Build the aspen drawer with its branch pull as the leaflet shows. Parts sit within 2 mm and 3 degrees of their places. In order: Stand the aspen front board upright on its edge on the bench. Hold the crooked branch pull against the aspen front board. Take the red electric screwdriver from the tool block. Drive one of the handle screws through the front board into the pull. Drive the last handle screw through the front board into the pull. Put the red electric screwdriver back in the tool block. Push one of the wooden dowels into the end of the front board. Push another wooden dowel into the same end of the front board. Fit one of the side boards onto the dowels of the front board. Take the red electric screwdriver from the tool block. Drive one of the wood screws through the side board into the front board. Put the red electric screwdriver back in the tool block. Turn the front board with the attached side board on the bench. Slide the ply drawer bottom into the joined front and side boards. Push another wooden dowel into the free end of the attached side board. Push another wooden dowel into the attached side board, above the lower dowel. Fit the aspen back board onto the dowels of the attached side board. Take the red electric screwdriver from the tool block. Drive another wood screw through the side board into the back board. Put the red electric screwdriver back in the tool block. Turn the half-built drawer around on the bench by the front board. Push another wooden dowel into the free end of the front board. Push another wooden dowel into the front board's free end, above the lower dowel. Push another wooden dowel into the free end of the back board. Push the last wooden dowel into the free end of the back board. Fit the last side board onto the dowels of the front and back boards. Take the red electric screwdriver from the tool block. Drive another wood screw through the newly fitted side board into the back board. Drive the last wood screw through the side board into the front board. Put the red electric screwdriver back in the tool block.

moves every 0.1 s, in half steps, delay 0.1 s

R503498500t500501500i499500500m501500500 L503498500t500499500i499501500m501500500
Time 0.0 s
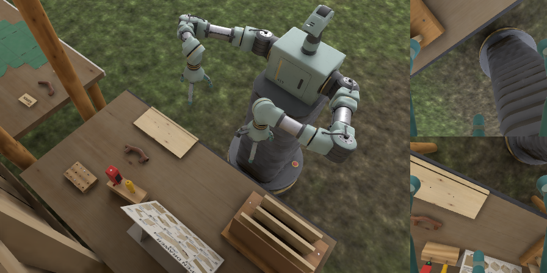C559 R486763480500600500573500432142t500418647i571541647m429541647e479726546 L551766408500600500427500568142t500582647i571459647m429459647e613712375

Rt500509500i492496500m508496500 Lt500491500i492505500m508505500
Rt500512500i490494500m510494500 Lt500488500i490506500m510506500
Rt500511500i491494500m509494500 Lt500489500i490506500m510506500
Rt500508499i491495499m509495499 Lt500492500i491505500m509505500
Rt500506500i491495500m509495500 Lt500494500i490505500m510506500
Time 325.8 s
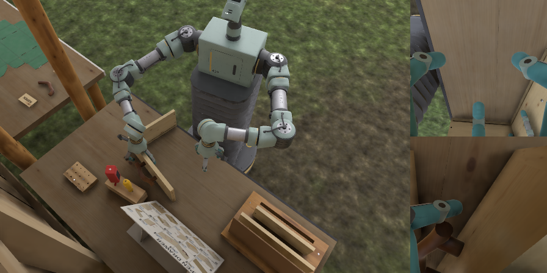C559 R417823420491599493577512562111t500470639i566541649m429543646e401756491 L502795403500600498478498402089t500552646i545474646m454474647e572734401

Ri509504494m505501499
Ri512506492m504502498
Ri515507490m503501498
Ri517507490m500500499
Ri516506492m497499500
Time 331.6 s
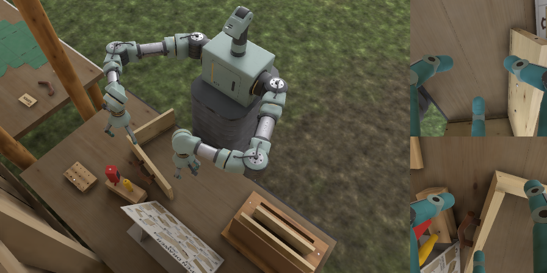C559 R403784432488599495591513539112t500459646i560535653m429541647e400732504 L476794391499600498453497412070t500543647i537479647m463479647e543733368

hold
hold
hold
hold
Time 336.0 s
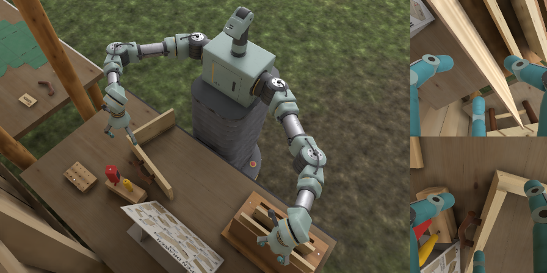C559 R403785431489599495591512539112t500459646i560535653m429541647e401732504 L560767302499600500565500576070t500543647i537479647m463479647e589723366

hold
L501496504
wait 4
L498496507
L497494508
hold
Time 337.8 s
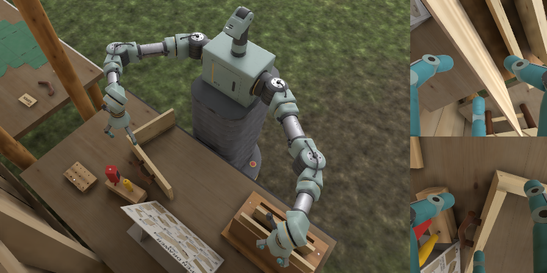C559 R403785431489599495591512539112t500459646i560535653m429541647e401732504 L560775302500600500564500577070t500543647i537479647m463479647e590727365

L501600504
L500586506
L500564506
L500546506
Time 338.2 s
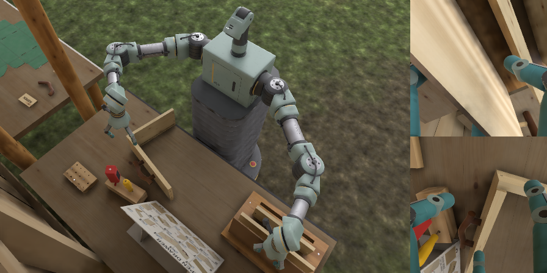C559 R403785431489599495591512539112t500459646i560535653m429541647e401732504 L561791302500600500564500577070t500543647i537479647m463479647e592736365

L501528504
L501516504
L501508504
L500502503499500498500
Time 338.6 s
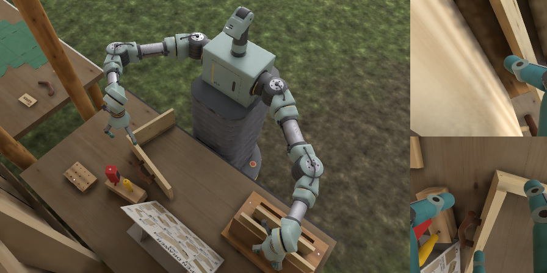C559 R403785431489599495591512539112t500459646i560535653m429541647e401732504 L561796302500600500564500577070t500543647i537479647m463479647e592739366

hold
hold
hold
Lt500490500i490505500m509505500
Lt500475502i485509503m516509502
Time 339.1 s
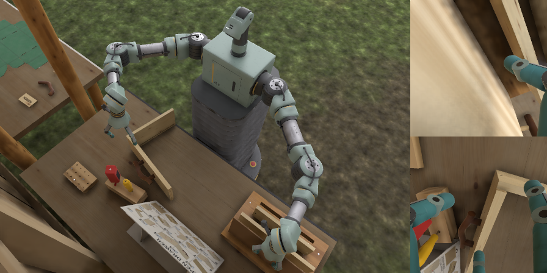C559 R403785431489599495591512539112t500459646i560535653m429541647e401732504 L560796302500600500564500577070t500543647i537479647m463479647e592740365

Lt500467495i485509502m516509502
Lt500461485i484510501m517510500
Lt500461477i484509498m515509498
Lt500469478
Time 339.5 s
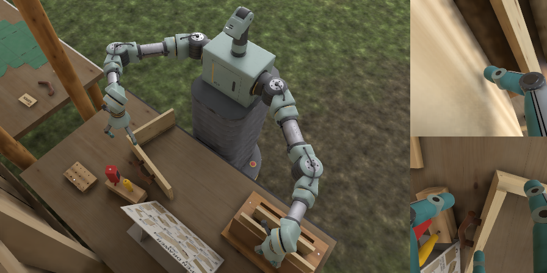C559 R403785431489599495591512539112t500459646i560535653m429541647e401732504 L561796302500600500564500577024t500510643i522487649m479488649e592740365

Lt500470476i487508495m513509495
Lt500470474i488512494m512513494
Lt500470473i490513495m510514495
Li493514496m507515496
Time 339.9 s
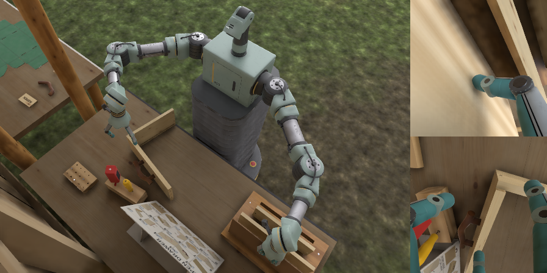C559 R403785431488599495591513539112t500459646i560535653m429541647e401732504 L561797303500600500563500577011t500499639i513485649m487485649e593740366

Li495514497m506515496
Li496514497m505515496
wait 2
Rt500485500i504502494m507495500 L493490498
Ri501500494m510494500 L493486498
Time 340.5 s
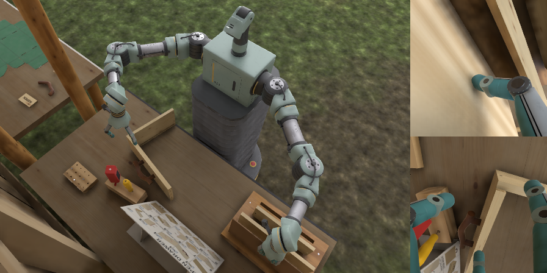C559 R403785431489599495591513539112t500458646i560535653m430541647e401732503 L561796303501600500563499577011t500499640i513485650m487485650e592740366

Rm509494499 L493474498
Rt500495500i498498497m509495499 L493462498
Rt500497500i493496499m509494500 L493442498
Rt500493500i491495499m511494500 L493422498
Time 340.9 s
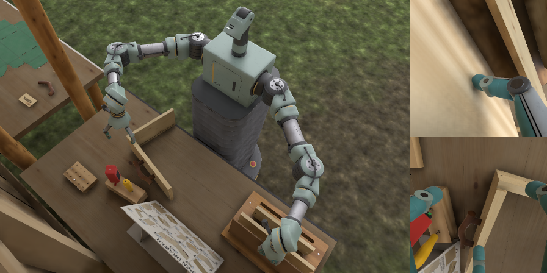C559 R403785430489599495591512539112t500444647i559534647m442534646e401732503 L562795303501600501563499577011t500499641i513485650m488485650e593739366

Ri491494500m511494500 L488406502
Rt500496500i500499500m501500500 L481396508
Rt500515500i484490500m516491499 L464386523
Rt500503500i497499500m502498500 L446380541
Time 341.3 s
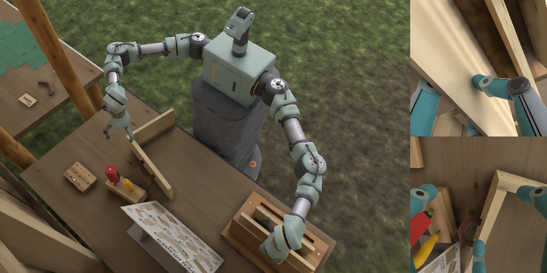C559 R403785431488599495591513539103t500438647i551529647m451529647e401732504 L561785302501600500563499577012t500498640i513485650m488485650e593734366

Rt500504500i496498500 L423376561
Rt500499500m496502500 L405374576
Rt500502500 L394374585
Rt500505500i492496499m507496500 L401388584
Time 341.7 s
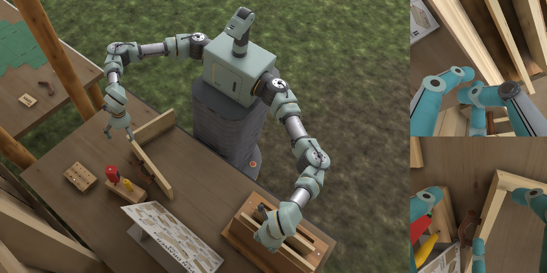C559 R403785431488599495591512539091t500445647i546526647m455526647e401732504 L551768310500600499564501577016t500475619i510495648m490496647e593726366

Rt500523497i470483492m530483493 L424412571
Rt500501500i501501500m499501500 L449438551e475458505
hold
hold
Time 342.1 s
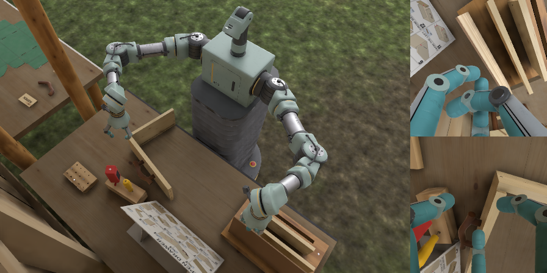C559 R402785431489599495591512539064t500456646i532519645m468519645e401732504 L539755320501600499564500577015t500470612i509499647m492500646e589718367

L497492508
hold
hold
hold
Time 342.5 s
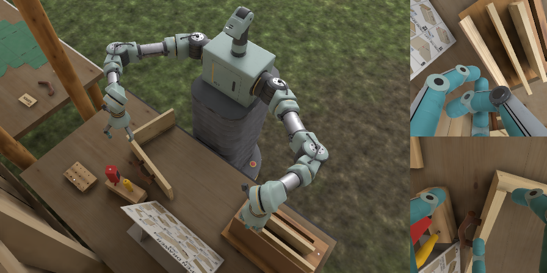C559 R403785431489599495591512539089t500447647i545526647m455526647e401732504 L538754321500600500564500577016t500470612i509499647m492500646e588716367

L513504494t500524526i500496500m498495501
L530514480t500544533i508492500m491491501
L557530459498500501500t500552529i515488500m484487501
L580542440t500543513i521486500m478486500
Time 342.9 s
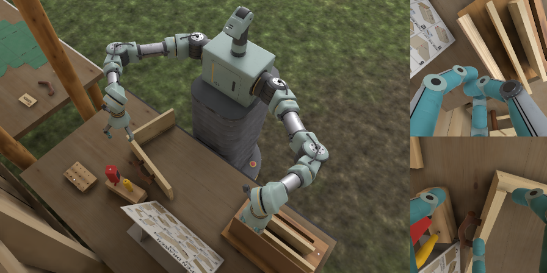C559 R402785431489599495591512539089t500447647i545526647m455526647e401732504 L540755319500600500564500577004t500497638i512494647m488495647e589717367

L598552427t500534504i523486500m477486500
L603556423498500501500t500521501
L590548433i510494500
L569536449498500501500t500506500
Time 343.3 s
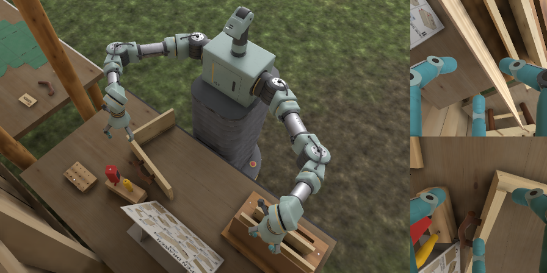C559 R403785431489599495591512539089t500447647i545526647m455526647e401732504 L554763308499600500564501577064t500539647i535480647m465480647e592720367

L543520471
hold
L509502498
hold
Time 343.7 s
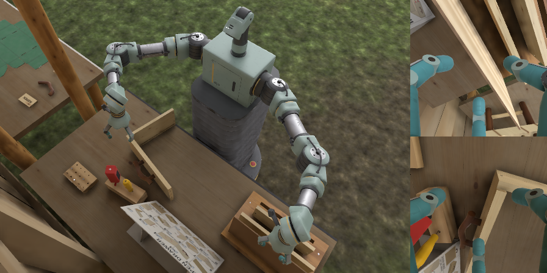C559 R403785431489599495591512539089t500447647i545526647m455526647e401732504 L561767303499600499564501577070t500542647i537479647m463479647e592722366

hold
hold
L498510504
L498526504497500500500
L498554504
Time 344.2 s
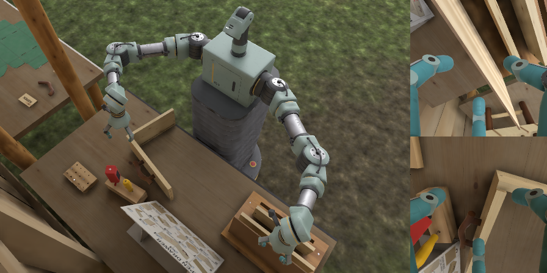C559 R403785431489599495591512539089t500447647i545526647m455526647e401732504 L561768303499600499564501577070t500542647i537479647m463479647e592723366

L500578503
L500598503
L500606503
L498600501
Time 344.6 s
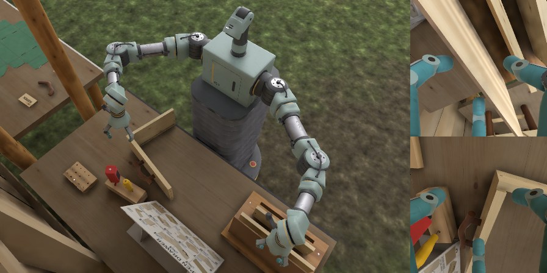C559 R403785431489599495591512539089t500447647i545526647m455526647e401732504 L561779303499600498564502577070t500542647i537479647m463479647e594729366

L500586503
L500564503
L501544504
L500528503
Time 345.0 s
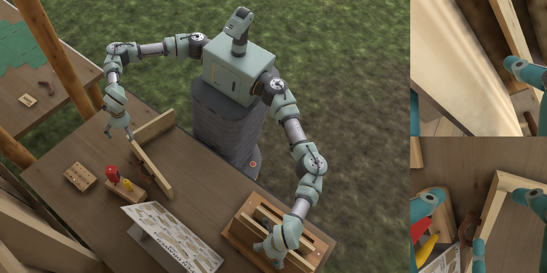C559 R403785431489599495591512539089t500447647i545526647m455526647e401732504 L561793302499600498564502577070t500542647i537479647m463479647e595736366

L500516503
L500508503
hold
hold
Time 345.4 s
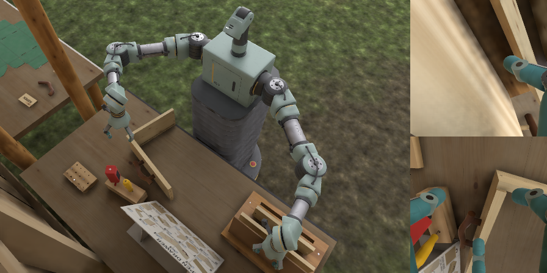C559 R403785431489599495591512539089t500447647i545526647m455526647e401732504 L561796302499600498564502577070t500542647i537479647m463479647e595738366

hold
hold
Lt500480500i482511500m519510500
Lt500472500i485509503m515508503
Lt500462489i485509502m515509502
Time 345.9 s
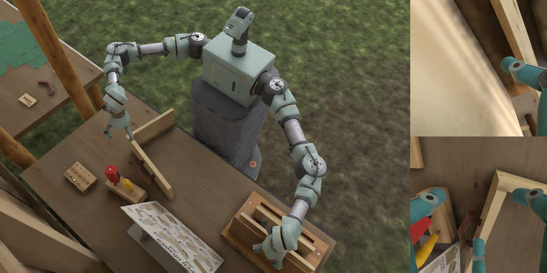C559 R403785431489599495591512539089t500447647i545526647m455526647e401732504 L561796302499600498564502577053t500533647i531482647m469482647e595739366

Lt500462481i483510499m517510499
Lt500465477
Lt500471478i487508497m513508497
Lt500472478i484514493m515513493
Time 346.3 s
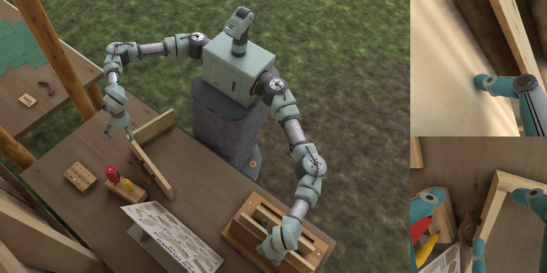C559 R403785431489599495591512539089t500447647i545526647m455526647e401732504 L561796303499600498563502577012t500501638i516487649m484487649e595739366

Lt500472477i486515493m513515493
Lt500471475i489516494m510515494
Li494515496m506515496
Li496516496m504515496
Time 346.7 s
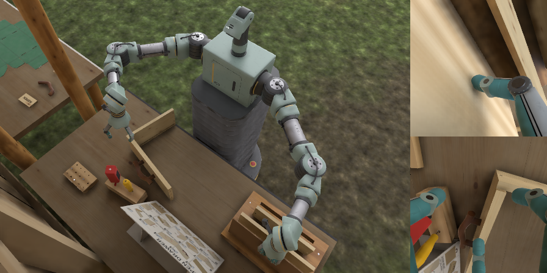C559 R403785431489599495591512539089t500447647i545526647m455526647e401732504 L562796303500600499563501577010t500498639i511485649m488485649e595738366

Li498516496m503516496
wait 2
L496496501
L497496503
L500492506
L502486509
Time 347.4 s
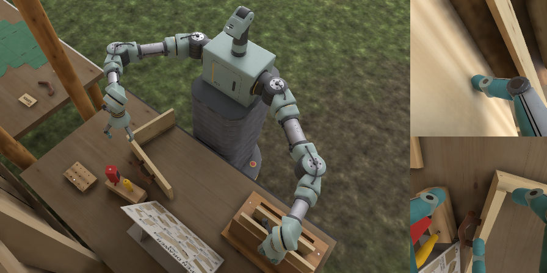C559 R403785431489599495591512539089t500447647i545526647m455526647e401732503 L561796303500600500563500577011t500498640i512484650m488485649e595738366

L502474509
L501462507
L500444506
L500430506
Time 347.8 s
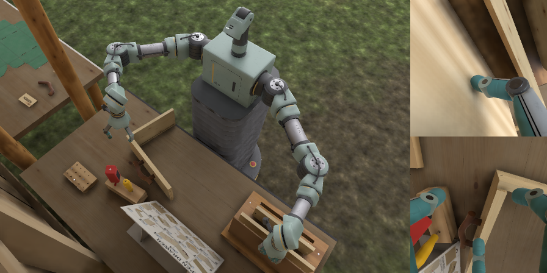C559 R403785431489599495591512539089t500447647i545526647m455526647e401732504 L562794304500600499564500577013t500497640i512483650m488483650e597738367

L495416507
L489406512
L472394526
L454390545
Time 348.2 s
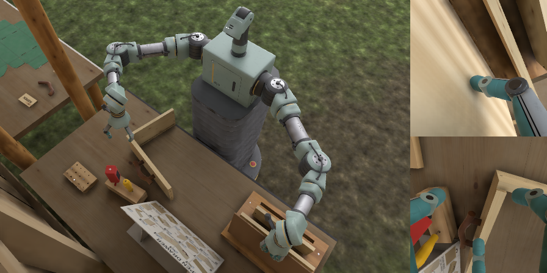C559 R403785431489599495591512539089t500447647i545526647m455526647e401732504 L561783304499600499564501577015t500496640i512482650m488482650e597733367

L433388563
L419390577
L410392582
L411396581
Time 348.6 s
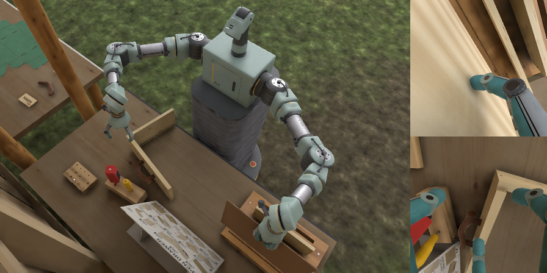C559 R403785431489599495591512539089t500447647i545526647m455526647e401732504 L552767313499600498564502577015t500496640i512482650m488482650e597725367

L425412569
L445430555
L466456537
L483474520
